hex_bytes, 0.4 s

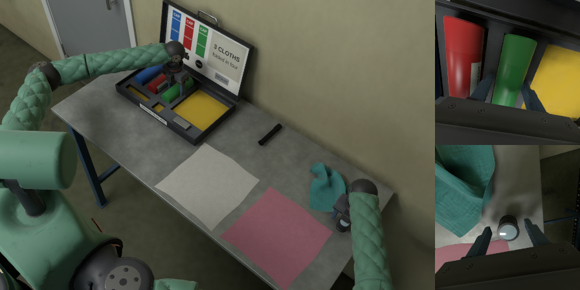R 489 1287 659, 0 100 1, 76 0 -65, 70. L -137 1277 1290, 0 100 0, 77 0 -63, 60. Base. Camera 1317, 3 79 61, 100 -3 0

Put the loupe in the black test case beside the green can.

8018088058008008006967F780272580080080073F800800800
